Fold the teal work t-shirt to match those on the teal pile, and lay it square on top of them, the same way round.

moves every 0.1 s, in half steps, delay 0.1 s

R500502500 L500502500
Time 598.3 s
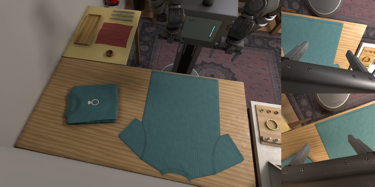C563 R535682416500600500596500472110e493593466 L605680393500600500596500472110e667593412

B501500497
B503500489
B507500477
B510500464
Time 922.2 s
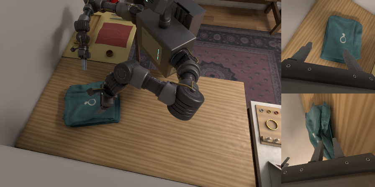C563 R392728414498558418495581558026e402686533 L439682328446584495490500599089e532630305

hold
hold
R502498492504500500494
R502492483508502502500
R503484472514502503500
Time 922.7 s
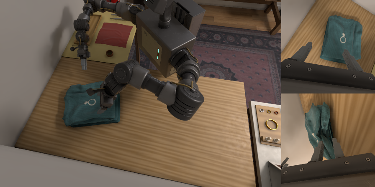C563 R391728414498559419494581559026e402684532 L439682328446584495490500599089e532630305

R504482466521502504500
R504480457524502505500e473438420
R504482453527504504500e475436403
R504486451529502505500e480436396
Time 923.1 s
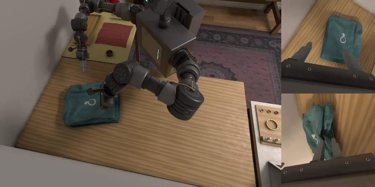C563 R392725409496567426494574567020e397677520 L439682328446584495490500599089e532630305

R504492446530502506500
R505500445532500507500
R505500440533500505500
R506502443534500504500
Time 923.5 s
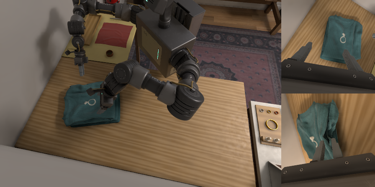C563 R393722397491582443491556582020e394666498 L439682328446584495490500599089e532630305

R506502443532500503500
R504502448530500502500
R503506454528502498500e538450392
R502516465523502498500e537456411
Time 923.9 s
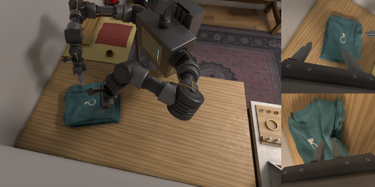C563 R394722386490592463490536593020e398657472 L439682328446584495490500599089e532630305

R502526474519500498500e532476427
R501530485514498498500
R500528491510498498500
R498516495
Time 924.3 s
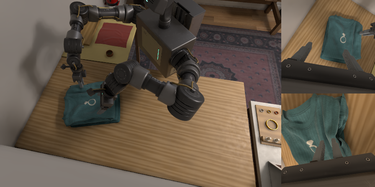C563 R394726380491597476491523597020e404653457 L440682328446584495490499599089e532630305

hold
hold
hold
R501506503502500501500
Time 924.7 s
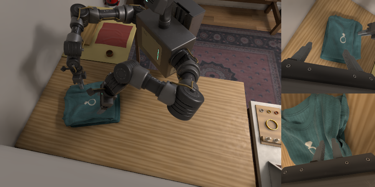C563 R394728379492597478490521597020e405654455 L439682328446584495490500599089e532630305

R500510504
R501512507503500499500
R499512511
R499512511503500499500
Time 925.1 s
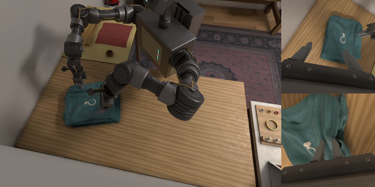C563 R394729380492598479490520598020e405654455 L439682328446584495490499599089e532630305

R500512509
R501510507502500501500
R500510509502500501500
R500512509
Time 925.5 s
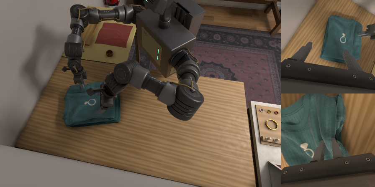C563 R394731382492598480491519598020e404655455 L439682328446584495490499599089e532630305

R498514508502500501500
R499514506
R500512504
R501514503
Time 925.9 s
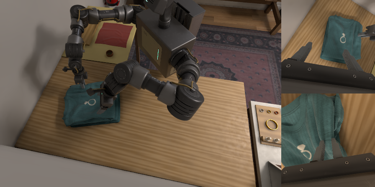C563 R394733383491598482490518598020e403656456 L439682328446584495490500599089e532630305

R499514502
R500514500
R500514500
R500516500
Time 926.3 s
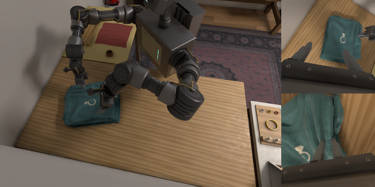C563 R394736384491598482490517598020e403658456 L439682328446584495490500599089e532630305

R500514500
R500514500
R500514500
R502516501
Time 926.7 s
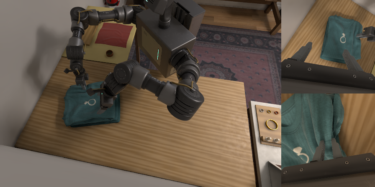C563 R394738384491598482490518598020e402659456 L439682328446584495490500599089e532630305

R502516501
hold
hold
hold
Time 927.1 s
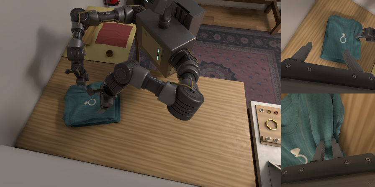C563 R394740384491598482490518598020e402661456 L439682328446584495490500599089e532630305

hold
R499502502503502499500
R498500504
R499498506
R499500511
R500502513
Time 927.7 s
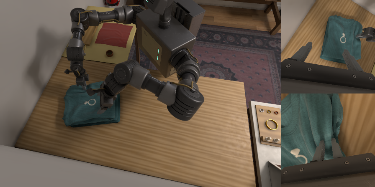C563 R394740384492598483491516598020e402660456 L439682328446584495490499599089e532630305

R499504515
R500504513
R498504513
R499504511
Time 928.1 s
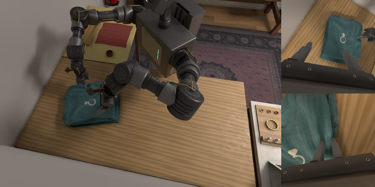C563 R394740387492598483491517598020e401660458 L439682328446584495490500599089e532630305

R498504508
hold
R501500503
R501492503
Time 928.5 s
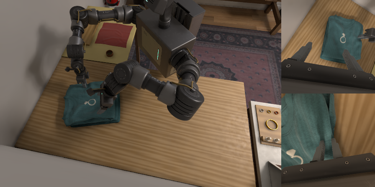C563 R393740389492598483491517598020e401661460 L439682328446584495490500599089e532630305

R501480503
R500462504496500503500e507456513
R501448507494500508520e512436521
R503434513492502512500e511432532
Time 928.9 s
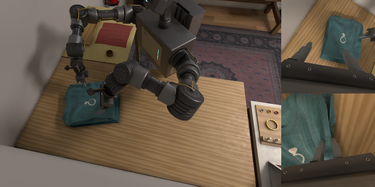C563 R393737389491598482491517598020e401657461 L439682328446584495490500599089e532630305

R504432520491502513538
R504434524489504513500
R502440523489504513519
R501456521491502509500
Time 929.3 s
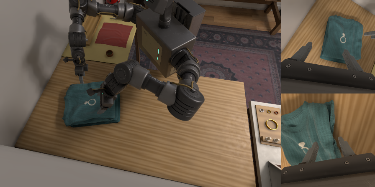C563 R394723393482595476491523597060e402647469 L439682328446584495490499599089e532630305

R502470514
R503488508497500501500
R501496503
hold
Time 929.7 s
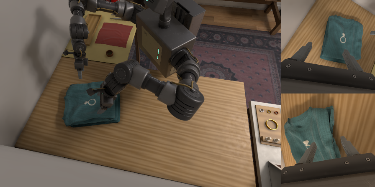C563 R394716396478593472491527596070e402643475 L439682328446584495490500599089e532630305

hold
R496484503504500509520e520464492
R492464507508502520500e537434485
R490444511513502529500e552416477
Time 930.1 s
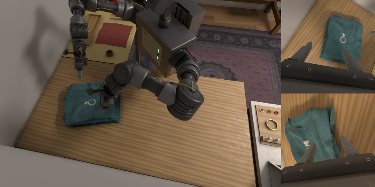C563 R394715396477593473491526596070e403641474 L439682328446584495490500599089e532630305

R491440513513502531500e562414475
R489444513513502529500e566418475
R490452511510502525500e562428479
R494472508508502515500e540456487
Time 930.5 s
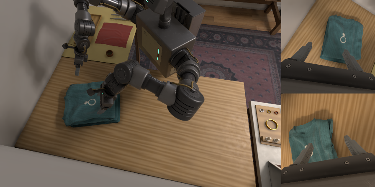C563 R392703398458589480488516598090e414625470 L439682328446584495490499599089e532630305

R498490504504500506500e518480496
R497502501
hold
hold
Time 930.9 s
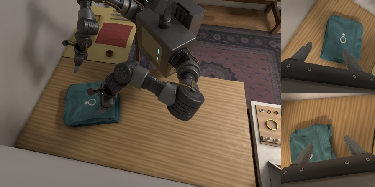C563 R391699399452586483487512598090e419620468 L439682328446584495490500599089e532630305

hold
hold
R503502499
hold
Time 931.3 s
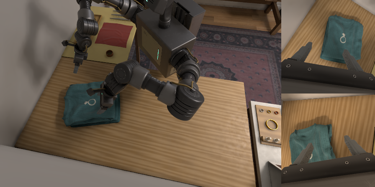C563 R391699399452586483487512598090e419620468 L439682328446584495490500599089e532630305

R502502501
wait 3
L492512503
L484526505499502497488
L475542510501502494500e467500513
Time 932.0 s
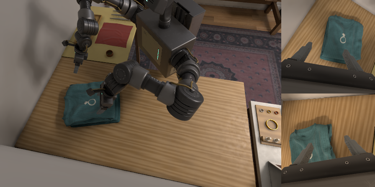C563 R391699399452586483487512598090e419620468 L439683329446584495490500600089e531630305

L468552511500500491476
L462562513501500489500
L460570513500500487480
L462574513501500485500
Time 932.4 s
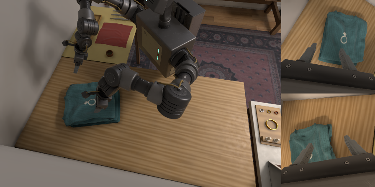C563 R391699399452586483487512598090e419620468 L432694331452588496491500600059e523632308

L464576513501500485487
L467576513501500485500
L468578511501500485488
L470580510502500483500
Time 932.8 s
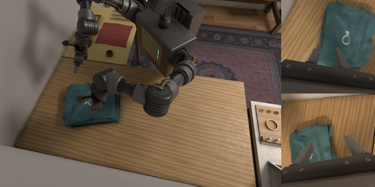C563 R391699399452586483487512598090e419620468 L425709333462592496491500600033e509638311

L473578509502500483500
L479572507502500483500
L484566505501500485500
L488554505500500487500
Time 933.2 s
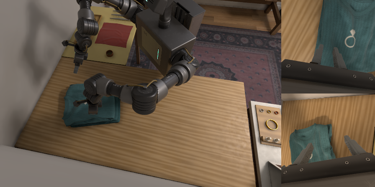C563 R391699399452586483487512598090e419620468 L419724335473596498491500600028e497646317

L492540503500500491500
L495522502500500496500
hold
L500502500500500500500
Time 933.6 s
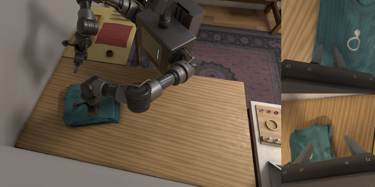C563 R391699399452586483487512598090e419620468 L418730335479598498491500600028e491650320

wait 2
L500504500
L500508500
L502512501
L502514501
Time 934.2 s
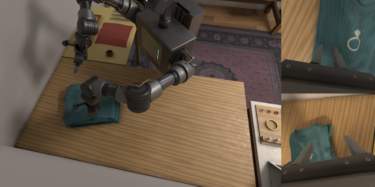C563 R391699399452586483487512598090e419620468 L418731335479598498491500600028e490651320

L500514500
L500516500
L500516500
L502516501
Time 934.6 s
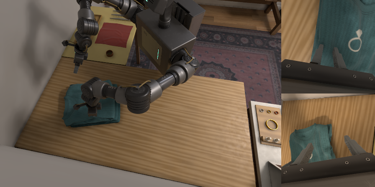C563 R391699399452586483487512598090e419620468 L418733335479598498491500600028e490652320

L500514500
L500514500e498494504
L500514500
L502512501
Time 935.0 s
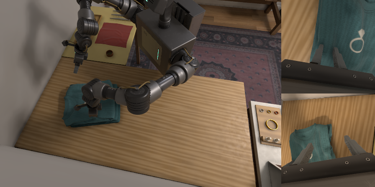C563 R391699399452586483487512598090e419620468 L418736335479598498491500600028e490653320

L502514501
L500514500
L500516500
L500514500
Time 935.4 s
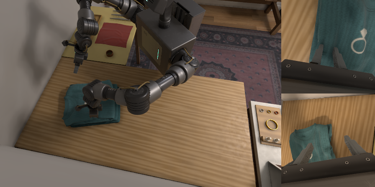C563 R391699399452586483487512598090e419620468 L418738335479598498491500600028e489654320

L500514500
L500514500
hold
hold
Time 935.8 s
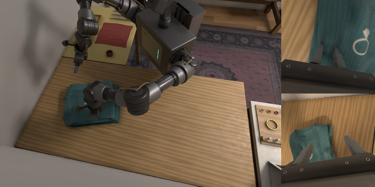C563 R391699399452586483487512598090e419620468 L418741335479598498491500600028e489656319

hold
hold
L500492500
L500480500501498498500
L500464500
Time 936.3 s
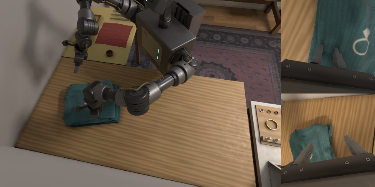C563 R391699399452586483487512598090e419620468 L418740335479598498491500600028e489656319

L502452501
L506438496499500506500
L511428492499500511500
L518426487499500515500
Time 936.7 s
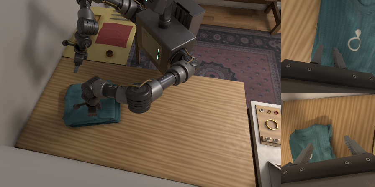C563 R391700399452586483487512598090e419620468 L419729335477597498490500600028e491650320

L521426484498500517513
L523426485497500519500
L522426487498500517527
L523428489499500515500
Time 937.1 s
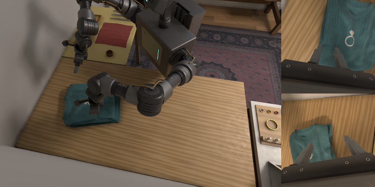C563 R391699399452586483487512598090e419620468 L423714332465594496490500600042e502642314

L523428489499500515520e558458487
L526428488500500513500
L528428489498500513514
L530428490498500513500
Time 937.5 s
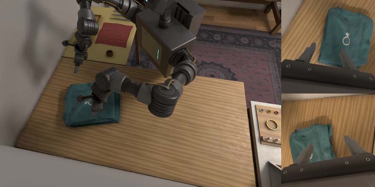C563 R391699399452586483487512598090e419620468 L428699330456590496490500600076e514635310

L528430489498500513514
L525438490499500511500
L521448493500500509514
L518460496501500507500
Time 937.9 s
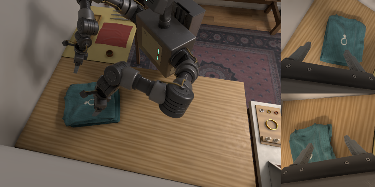C563 R391699399452586483487512598090e419620468 L433685328449586495490500600103e524630308

L513474496499500506500
L507486499
L503496499
hold
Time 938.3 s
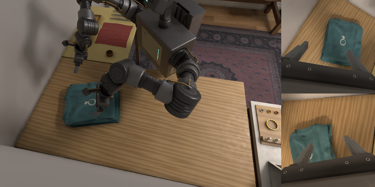C563 R391699399452586483487512598090e419620468 L436680327446584494490500600110e529629307

hold
hold
hold
hold
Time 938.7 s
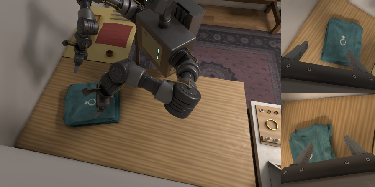C563 R391699399452586483487512598090e419620468 L436680327446584494490500600110e529629307

hold
hold
hold
hold
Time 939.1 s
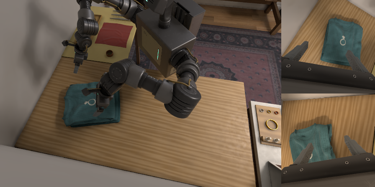C563 R391699399452586483487512598090e419620468 L436680327446584494490500600110e529629307

done
